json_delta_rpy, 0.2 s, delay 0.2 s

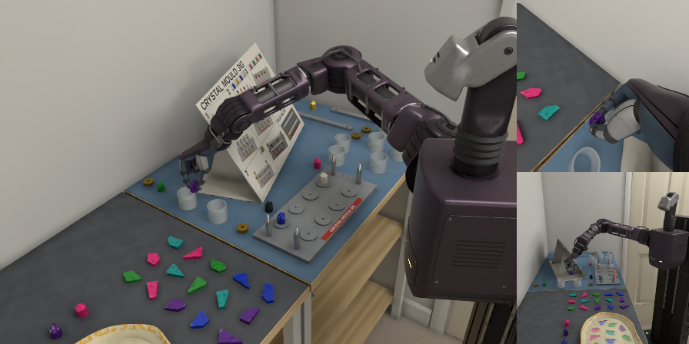R 576 -252 108, 7 28 -96, 97 -23 0, 7, tips 13 24 104, 13 51 106, 5 38 53, -9 36 47, -18 35 43. Base. Camera 256 618 759, 15 -81 -57, -99 -15 -6

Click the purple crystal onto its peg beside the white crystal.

{"arm": {"position": {"x": -20.3, "y": 7.6, "z": -0.6}, "rotation": {"roll": 0.0, "pitch": -0.1, "yaw": 8.2}, "grip": 0.00}}
